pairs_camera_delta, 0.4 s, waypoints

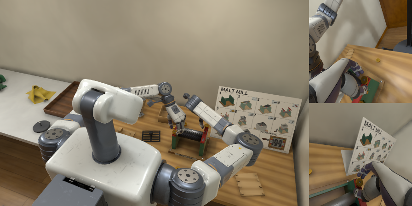R 279 117 1278, 3 77 64, 90 -29 32, 34, tips 14 22 124, 24 71 125, 7 72 125, -10 40 66, -21 39 60. L 106 137 1242, 4 77 63, -63 -48 61, 34, tips 15 -22 125, 24 -71 125, 6 -71 125, -10 -40 66, -21 -39 59. Base. Camera 1780, -3 -78 -63

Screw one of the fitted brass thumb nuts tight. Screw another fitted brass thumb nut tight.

R: position x=+0 y=+3 z=-3 rotation rx=+0.2 ry=+15.3 rz=+12.4 grip=+1 thumb thumb_x=+0 thumb_y=+0 thumb_z=+0 index index_x=+0 index_y=+0 index_z=+0 middle middle_x=+0 middle_y=+0 middle_z=+0 ring ring_x=+0 ring_y=+0 ring_z=+0 little little_x=+1 little_y=+0 little_z=-1 | L: position x=-1 y=+6 z=+6 rotation rx=-1.5 ry=-29.7 rz=-24.2 grip=+1 thumb thumb_x=+0 thumb_y=+0 thumb_z=+0 index index_x=+0 index_y=+0 index_z=+0 middle middle_x=+0 middle_y=+0 middle_z=+0 ring ring_x=+0 ring_y=+0 ring_z=+0 little little_x=+0 little_y=+0 little_z=+0 | base forward=+0 left=+0 turn_left=+0.0
